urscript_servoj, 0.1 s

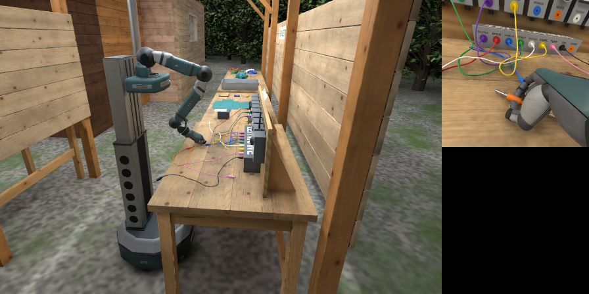R joints -10 100 119 -87 46, 347 87 836, 23 48 -85, 91 -42 0, 3, tips 18 34 106, 19 58 107, 7 45 64. Torso joints 915. Base. Camera 622 -1512 1509, -8 92 -39, 100 9 1
servoj([-0.1763, 1.7418, 2.0793, -1.5107, 0.8049])
rq_move(248)
set_thumb([0.018, 0.034, 0.106])
set_index([0.019, 0.058, 0.107])
set_middle([0.007, 0.045, 0.064])
set_torso([0.915])
set_base([0.000, 0.000, 0.0000])

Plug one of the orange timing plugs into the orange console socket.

servoj([-0.1767, 1.7421, 2.0793, -1.5112, 0.8067])
rq_move(255)
set_thumb([0.018, 0.036, 0.105])
set_index([0.019, 0.055, 0.106])
set_middle([0.007, 0.045, 0.065])
